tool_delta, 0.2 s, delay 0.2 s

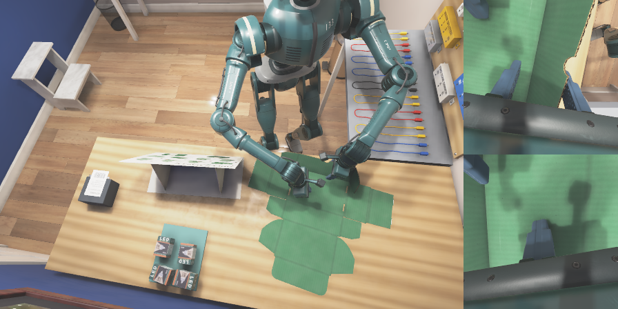R 203 1018 280, 42 90 -5, -12 0 -99, 0. L 297 987 349, -16 99 6, 33 0 94, 57. Base. Camera 1035, -10 91 40, 99 11 0

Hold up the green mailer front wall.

R496498508501499500500 L499494501500500500473 B500500500
